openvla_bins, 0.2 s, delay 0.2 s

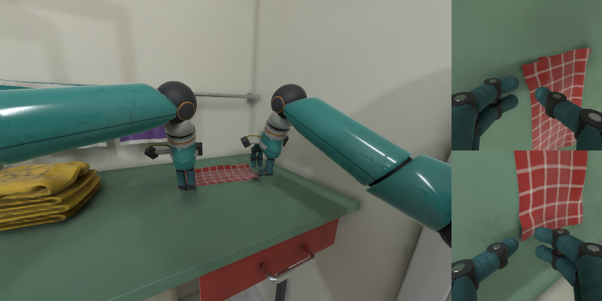R 108 56 499, -12 69 72, -18 -72 67, 18, tips 0 -18 145, 12 17 146, -12 17 146. L -105 80 438, -7 70 71, -14 -71 69, 18, tips 0 18 145, 12 -17 147, -12 -17 147. Base. Head -14 14. Camera 1087, 0 -97 -24

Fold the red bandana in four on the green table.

122 129 125 128 125 127 36 128 128 128 128 128 128 128 128 128 123 129 123 128 125 127 36 128 128 128 128 128 128 128 128 128 131 129 126 128 128
